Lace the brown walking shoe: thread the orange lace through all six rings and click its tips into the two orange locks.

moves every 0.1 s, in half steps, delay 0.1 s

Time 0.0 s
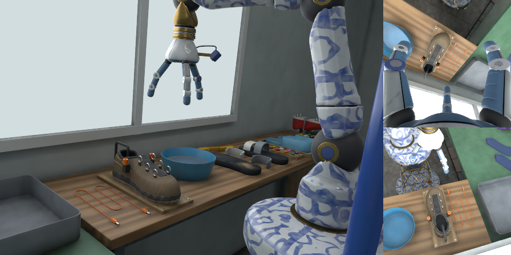C512 R496524471500600500431500428142t500418647i571541647m429541647e572461442

hold
B503500500
B512500500
B523500500
B531500500
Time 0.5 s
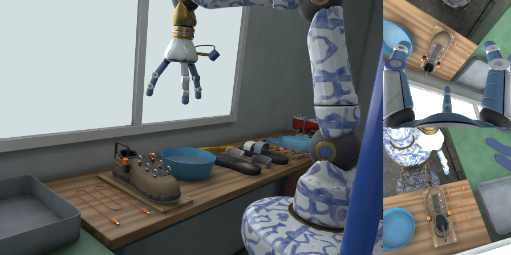C512 R494523472500600500431500428142t500418647i571541647m429541647e571461444

B534500500
B533500500
B527500500
B518500500
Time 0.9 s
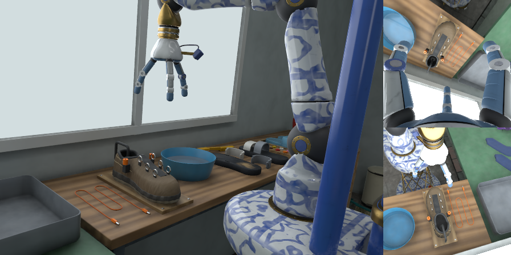C512 R484524483500600500431500428142t500418647i571541647m429541647e561461453

hold
hold
hold
hold
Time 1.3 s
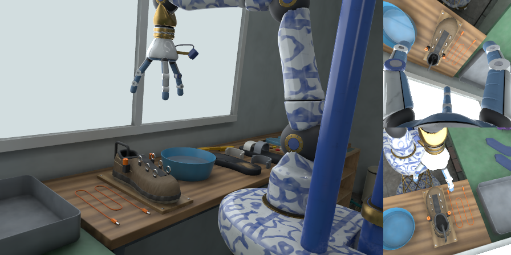C512 R482524484500600500431500428142t500418647i571541647m429541647e558461456

hold
hold
hold
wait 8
R499520488500480500500t500501500i499500500m501500500
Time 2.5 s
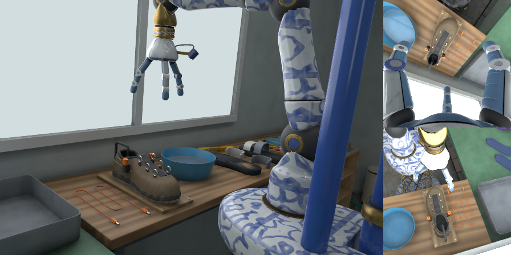C512 R482524485500600500431500428142t500418647i571541647m429541647e558461456

R498544472502458502500t500507500i494497500m506497500
R497566458502436502500t500512500i490494500m510494500
R497580450504420502500t500511500i491494500m509494500
R494588446504412502500t500509499i491495499m509495499
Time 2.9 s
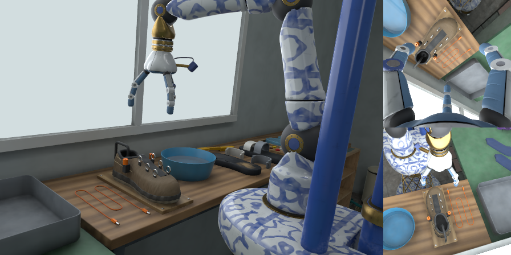C512 R481535478499600501460501408129t500427647i563536647m437536647e558461455

R494590444504410502500t500506500i491495500m509495500
R496590442504410502500t500505500i490495500m510495500
R496590444504412500500t500505500i490494500m510494500
R496590446504412500500t500507500i490494500m510494500
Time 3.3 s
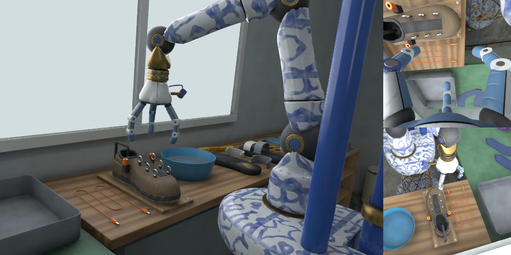C512 R479554466497600504526504403107t500436647i552530647m448530647e557461455

R495590454504416502500t500508500i490494500m510494500
R498588466504442502500t500508500i490494500m510494500
R500584478502474500500t500508500i490494500m510494500
R501586490500492500500t500508500i490494500m510494500
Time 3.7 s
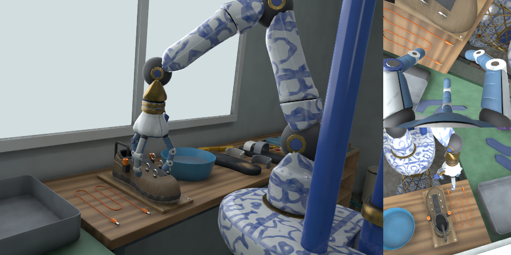C512 R478574458496600505570507429082t500445647i540523647m460523647e549464459

R500582496t500508500i489494500m511494500
R500568498t500510500i489494500m511494500
R502550500t500512500i489494500m511494500
R502526500t500512500i489494500m511494500
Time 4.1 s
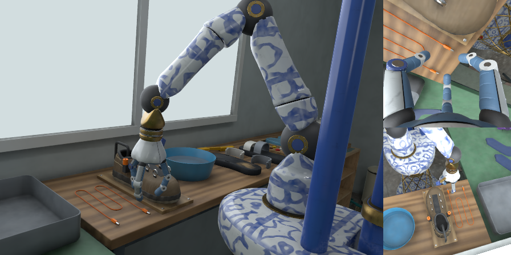C512 R478590457496600505571506430056t500456647i528516647m472516647e538469463

Rt500512500i490494500m510494500
Rt500513500i495497500m505497500
Rt500513500i496497500m504497500
R500500502t500512500
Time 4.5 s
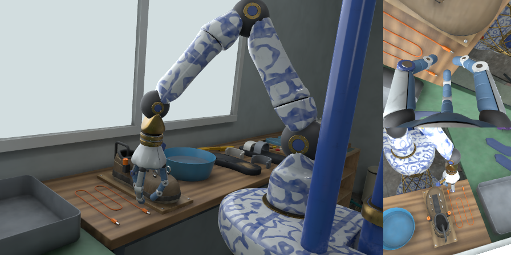C512 R478592457495600505571507430031t500472647i518511647m482511647e536471463

Rt500506497i489493495m511493495
Rt500502500i499499500m501499500
R500502502502500502500t500502500i501501500m499501500
R499510508504500504500
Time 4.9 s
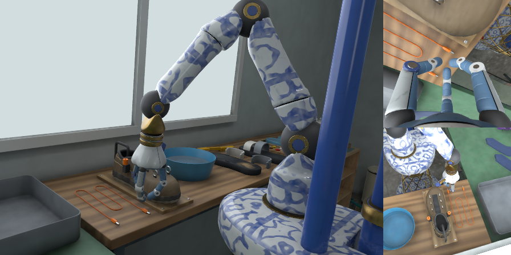C512 R478592457495600505571507429017t500480646i513507645m487507645e536471464

R497518514507500508500
R497522516509498507500
R497522516509498507500
R499520516507500510500
